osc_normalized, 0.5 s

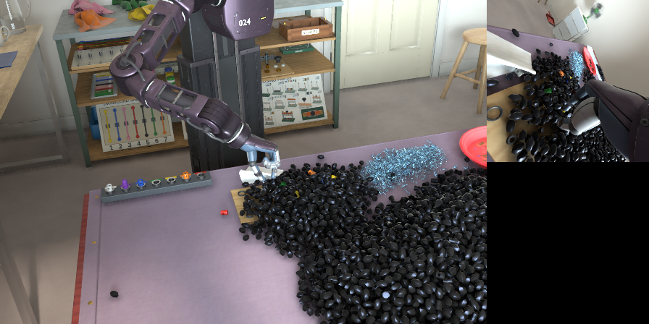R 491 -210 85, 31 1 -95, 11 99 4, 7, tips 13 25 104, 13 53 106, 5 37 62, -8 34 56, -18 33 50. Base. Camera 1402 -781 733, -76 42 -49, 52 85 -7

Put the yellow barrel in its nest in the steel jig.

[0.245, 0.240, -0.067, -0.055, -0.036, 0.477, 0.82, 0.000, 0.000, 0.000, 0.000, 0.000, 0.000, 0.000, 0.000, 0.000, 0.000, 0.000, 0.000, 0.000, 0.000, 0.000, 0.000, 0.000, 0.000]
